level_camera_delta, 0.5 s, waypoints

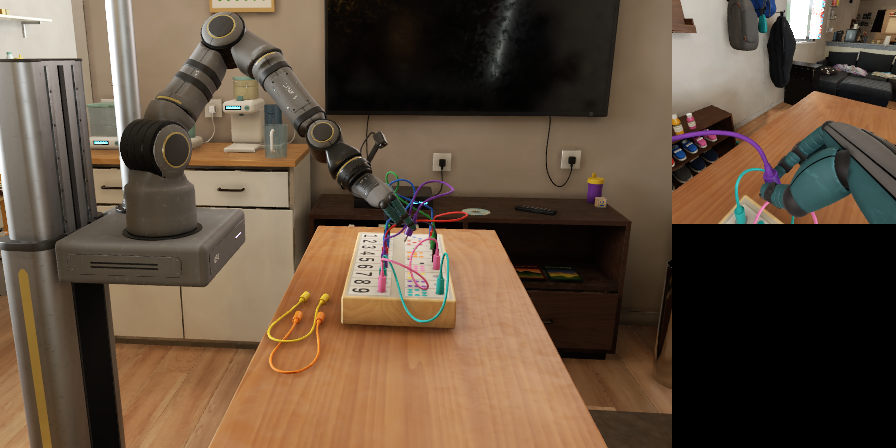R 125 282 1038, 66 74 7, 11 0 -99, 3, tips 15 27 104, 14 47 105, 5 38 52. Base. Camera 465, 0 26 97, 100 0 0

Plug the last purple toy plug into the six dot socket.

R550510540500522459497t501515495i502486494m500500500 B500499500
